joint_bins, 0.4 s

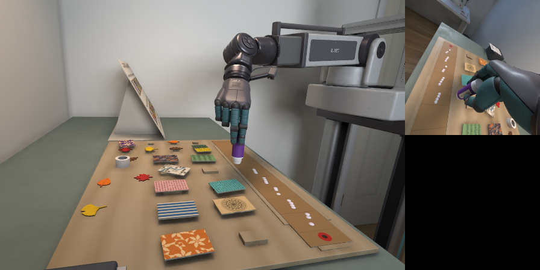R joints -11 85 73 32 -61 -57, 637 214 960, 0 3 -100, 53 85 3, 19, tips 15 27 122, 23 63 123, 6 60 123, -8 28 64, -17 31 57. Torso joints 706. Base. Camera 908 666 1100, -36 -90 -26, -93 36 5

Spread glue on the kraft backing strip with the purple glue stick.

139 127 154 118 156 164 10 128 133 126 127 126 127 128 126 127 128 128 128 128 128 128 128 128 128 128
